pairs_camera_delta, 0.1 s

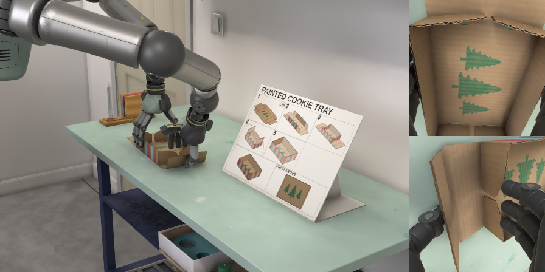R -62 49 1667, -27 63 73, -38 -77 51, 55, tips 0 -39 145, 23 34 147, 0 34 147, -23 34 146. L -148 3 1818, 2 95 32, 88 -17 44, 126, tips 0 85 140, 23 -65 147, 0 -66 146, -23 -67 147. Base. Camera 628, 0 -95 -32

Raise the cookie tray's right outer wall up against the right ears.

R: position x=-6 y=-13 z=-6 rotation rx=+8.5 ry=-1.5 rz=+4.3 grip=-1 thumb thumb_x=+0 thumb_y=+1 thumb_z=+0 index index_x=+0 index_y=+1 index_z=+0 middle middle_x=+0 middle_y=+1 middle_z=+0 ring ring_x=+0 ring_y=+3 ring_z=+0 | L: position x=+1 y=+1 z=-2 rotation rx=-0.2 ry=+0.1 rz=+0.2 thumb thumb_x=+0 thumb_y=-2 thumb_z=+1 index index_x=+0 index_y=+1 index_z=+1 middle middle_x=+0 middle_y=+1 middle_z=+0 ring ring_x=+0 ring_y=+1 ring_z=+0 | base forward=+0 left=+0 turn_left=+0.0
